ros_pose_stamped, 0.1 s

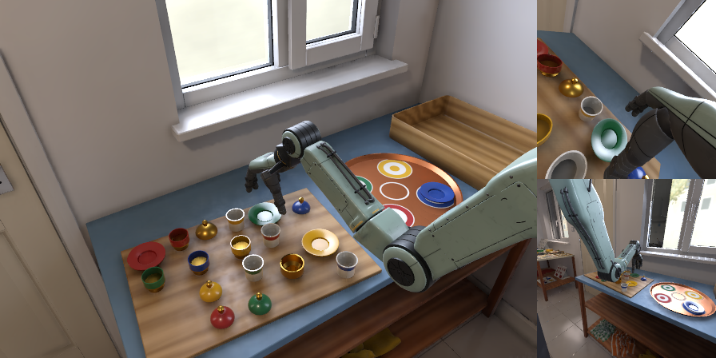R 701 82 848, -1 -1 -100, 99 10 -1, 115, tips 20 -11 148, 31 123 150, 8 123 150, -13 48 79. Base. Camera -27 502 1543, 69 -41 -60, -54 -84 -4
pose: {position: {x: 0.7011, y: 0.0816, z: 0.8483}, orientation: {x: 0.670, y: 0.742, z: -0.005, w: 0.000}}
gripper: {position: 0.1145}
thumb: {thumb_x: 0.0196, thumb_y: -0.0105, thumb_z: 0.1482}
index: {index_x: 0.0309, index_y: 0.1232, index_z: 0.1496}
middle: {middle_x: 0.0083, middle_y: 0.1230, middle_z: 0.1500}
ring: {ring_x: -0.0133, ring_y: 0.0483, ring_z: 0.0793}
base: {forward: 0.0000, left: 0.0000, turn_left: 0.000}

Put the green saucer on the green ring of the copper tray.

pose: {position: {x: 0.7041, y: 0.0881, z: 0.8456}, orientation: {x: 0.669, y: 0.743, z: -0.001, w: 0.002}}
gripper: {position: 0.1147}
thumb: {thumb_x: 0.0198, thumb_y: -0.0108, thumb_z: 0.1477}
index: {index_x: 0.0308, index_y: 0.1232, index_z: 0.1496}
middle: {middle_x: 0.0082, middle_y: 0.1228, middle_z: 0.1499}
ring: {ring_x: -0.0134, ring_y: 0.0488, ring_z: 0.0788}
